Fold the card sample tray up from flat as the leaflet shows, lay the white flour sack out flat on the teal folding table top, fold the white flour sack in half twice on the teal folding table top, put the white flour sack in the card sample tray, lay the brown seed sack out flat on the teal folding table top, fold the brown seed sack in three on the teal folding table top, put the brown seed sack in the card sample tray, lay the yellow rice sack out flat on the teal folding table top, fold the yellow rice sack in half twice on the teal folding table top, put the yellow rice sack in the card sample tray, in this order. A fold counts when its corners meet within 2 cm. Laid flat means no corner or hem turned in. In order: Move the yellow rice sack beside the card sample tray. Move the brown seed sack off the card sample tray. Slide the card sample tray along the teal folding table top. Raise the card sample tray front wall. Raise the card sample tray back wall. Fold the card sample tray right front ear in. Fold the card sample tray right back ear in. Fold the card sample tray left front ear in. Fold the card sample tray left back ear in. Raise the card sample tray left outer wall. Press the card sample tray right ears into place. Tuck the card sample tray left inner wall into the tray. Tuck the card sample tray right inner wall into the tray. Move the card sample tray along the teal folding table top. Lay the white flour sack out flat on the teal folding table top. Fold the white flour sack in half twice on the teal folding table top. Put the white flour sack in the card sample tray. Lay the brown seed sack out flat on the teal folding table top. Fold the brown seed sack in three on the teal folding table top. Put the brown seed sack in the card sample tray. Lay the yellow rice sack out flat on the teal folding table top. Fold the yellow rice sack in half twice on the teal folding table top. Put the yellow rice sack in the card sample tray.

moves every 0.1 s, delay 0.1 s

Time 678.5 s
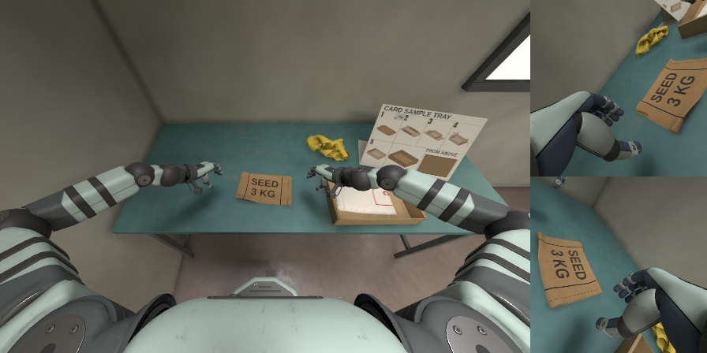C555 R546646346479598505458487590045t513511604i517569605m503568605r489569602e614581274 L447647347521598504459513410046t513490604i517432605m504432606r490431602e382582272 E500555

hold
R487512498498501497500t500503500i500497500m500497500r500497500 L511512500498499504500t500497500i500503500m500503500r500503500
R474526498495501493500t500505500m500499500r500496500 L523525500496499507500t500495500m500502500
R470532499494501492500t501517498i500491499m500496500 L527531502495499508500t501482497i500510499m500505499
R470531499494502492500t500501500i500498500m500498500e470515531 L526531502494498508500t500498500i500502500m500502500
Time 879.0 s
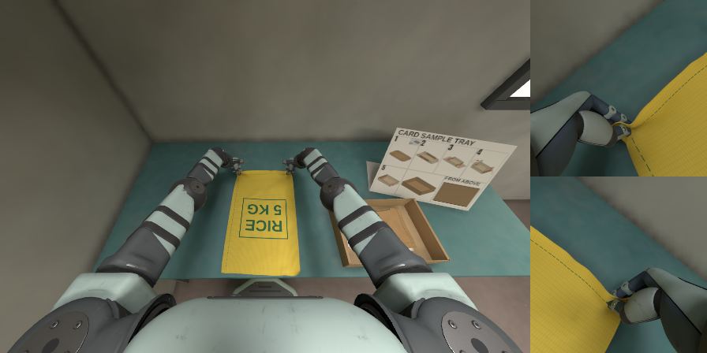C555 R527680381473593475499526597000t513539601i519542606m503540606r489538602e544599303 L463681380528593475501474403000t511465604i519459605m503462605r489462602e448600302 E500555

Rt500484503i500513501m500520500r498522502e505498501 Lt501512501i500484501m500479501r499475501
R500497496t500471503i500525500m500526499r499526501 Lt501525501i500477501m500475501r500474500
Rt501467503i499523498m501523498r500518500 Lt502529500i499478499m501479499r501485499
Rt500481501m501512499r502509498 Lt501518500i499484499m501486499r501491499
Rt500494500i499505499m500504500r501505499 Lt500506500i500493499m500494500
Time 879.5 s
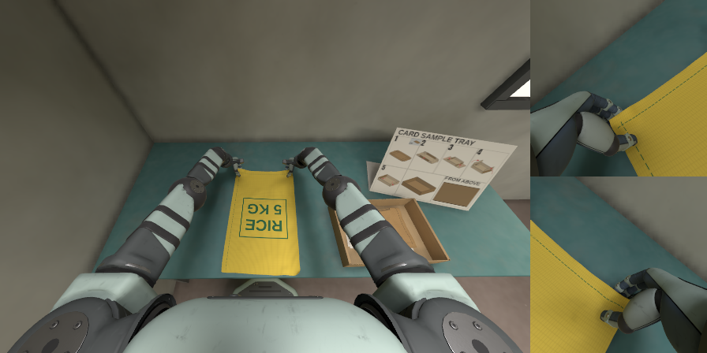C555 R527680381473593475499526597035t513516604i518564606m503564605r488563604e545598304 L463681380528593475501474403034t513484605i518438606m503438606r489436603e448599302 E500555

hold
Rt500501500e500501499 L500497495
Rt500501500e502499500 Lt500499500e494494502
R501497496e503498501
Re502499501 L499497496
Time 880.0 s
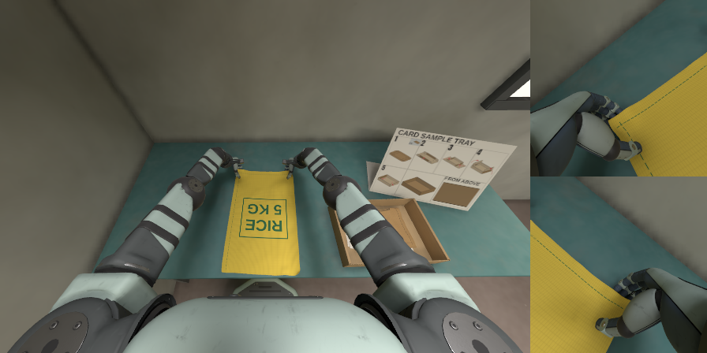C555 R526680381473593475499526597046t513510604i517569605m503568605r489568603e546598304 L463681380528593475501474403046t513490605i518431605m503432605r489432602e447598303 E500555

R501497496
L500497496
R505494496 L496494496
R512489496 L488489496
R518484496 L482484496
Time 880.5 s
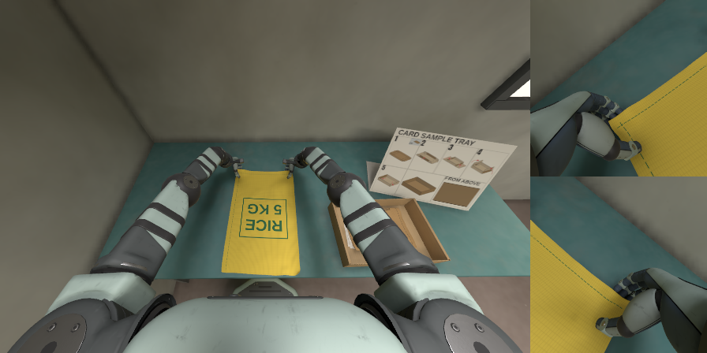C555 R527679381473593475499526597045t513510604i517569605m503568605r489568603e549595305 L462680380528593475501474403046t513490605i518431605m503432605r489432602e444596304 E500555

R519483496 L481483496
R519479497 L481479497
R518473497 L482473497
R518469495500499500500 L482468495501501500500
R517468490502497500500 L483468490503503500500
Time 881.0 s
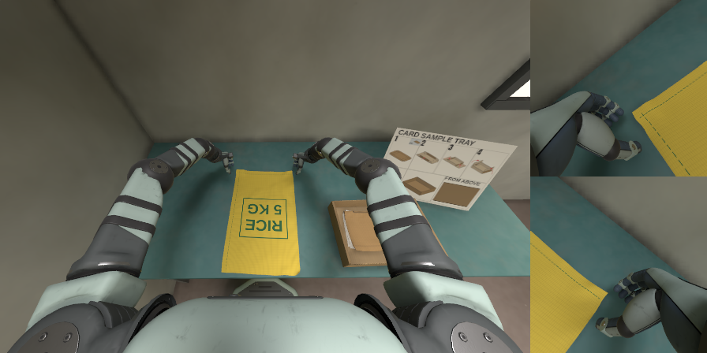C555 R537669381473593475499525597045t513510604i517569605m503568605r489568603e563583307 L452670380528593475501474403046t513490605i518431605m503432605r489432602e430583305 E500555

R516471483506493500500 L485471483506506500500e461475489
R514476473511488500500 L487476474511512500500
R512480466515484500500 L488479466515516501500
R511481463516483500500 L489481462516517501500
R511481462516483500500e545493468 L489482462516517500500
